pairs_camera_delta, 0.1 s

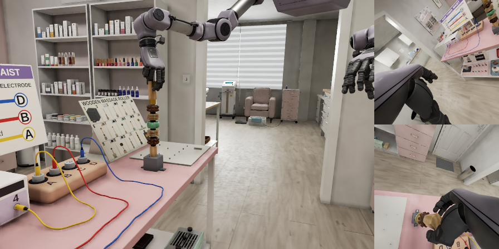R -134 -155 1040, -25 85 46, 57 51 -65, 43, tips 15 18 124, 23 76 125, 5 76 126, -11 40 66, -27 38 59. L 493 -92 765, -7 100 -6, 86 9 50, 96, tips 15 12 123, 26 -105 124, 5 -106 125, -16 -106 122, -40 -102 103. Base. Camera 1141, 1 -98 -18

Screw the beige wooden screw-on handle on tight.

R: position x=+1 y=+0 z=+2 rotation rx=+0.3 ry=-27.0 rz=-5.5 thumb thumb_x=+0 thumb_y=+0 thumb_z=+0 index index_x=+0 index_y=+0 index_z=+0 middle middle_x=+0 middle_y=+0 middle_z=+0 ring ring_x=+0 ring_y=+0 ring_z=+0 little little_x=+0 little_y=+0 little_z=+0 | L: position x=+0 y=+0 z=+0 | base forward=+0 left=+0 turn_left=+0.0
